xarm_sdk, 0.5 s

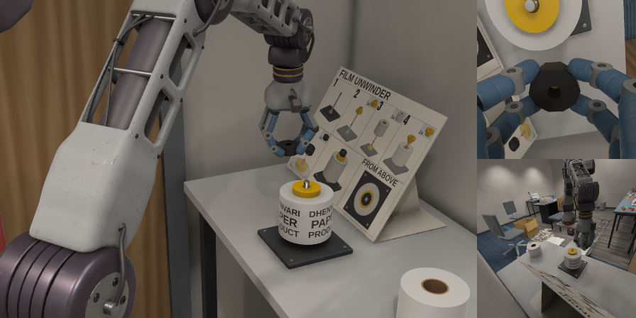R 809 424 199, 5 4 -100, -97 25 -3, 23, tips 19 -22 144, 18 18 145, -18 18 145, -18 -21 146. Base. Camera 251 -612 691, 36 84 -41, 92 -40 0
arm.set_servo_cartesian([809.0, 423.7, 199.2, -178.0, 2.9, -104.6])
arm.set_gripper_position(155)
arm.move_thumb(18.6, -21.5, 144.4)
arm.move_index(18.4, 17.5, 144.7)
arm.move_middle(-18.4, 18.4, 145.2)
arm.move_ring(-18.4, -21.3, 146.0)
base.move(0.0, 0.0, 0.0)

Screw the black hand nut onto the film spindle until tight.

arm.set_servo_cartesian([813.3, 380.2, 190.5, -180.5, -0.3, -76.0])
arm.set_gripper_position(55)
arm.move_thumb(18.6, -5.8, 138.4)
arm.move_index(18.4, -8.5, 132.7)
arm.move_middle(-18.4, -9.7, 132.1)
arm.move_ring(-18.4, 12.5, 129.1)
base.move(0.1, 0.0, 0.0)
